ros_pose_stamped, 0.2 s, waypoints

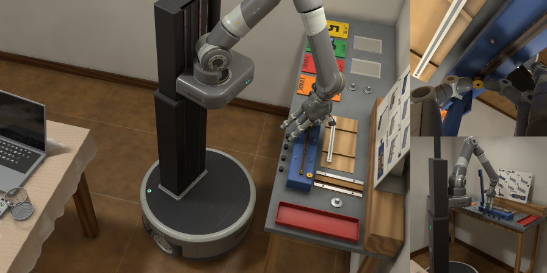R 433 159 72, -16 8 -98, -47 -88 0, 16, tips 0 -22 158, 30 102 173, 0 18 160, -30 107 171. Base. Camera 921 -1196 1495, -40 54 -74, 79 61 2
pose: {position: {x: 0.4335, y: 0.1593, z: 0.0716}, orientation: {x: -0.966, y: 0.241, z: 0.088, w: 0.019}}
gripper: {position: 0.0160}
thumb: {thumb_x: 0.0000, thumb_y: -0.0218, thumb_z: 0.1577}
index: {index_x: 0.0303, index_y: 0.1025, index_z: 0.1728}
middle: {middle_x: 0.0000, middle_y: 0.0176, middle_z: 0.1596}
ring: {ring_x: -0.0303, ring_y: 0.1073, ring_z: 0.1708}
base: {forward: 0.0000, left: 0.0000, turn_left: 0.000}

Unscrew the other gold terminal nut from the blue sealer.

pose: {position: {x: 0.4337, y: 0.1597, z: 0.0720}, orientation: {x: -0.809, y: 0.581, z: 0.071, w: 0.050}}
gripper: {position: 0.0201}
thumb: {thumb_x: 0.0000, thumb_y: -0.0248, thumb_z: 0.1577}
index: {index_x: 0.0303, index_y: 0.1064, index_z: 0.1701}
middle: {middle_x: 0.0000, middle_y: 0.0196, middle_z: 0.1595}
ring: {ring_x: -0.0303, ring_y: 0.1094, ring_z: 0.1694}
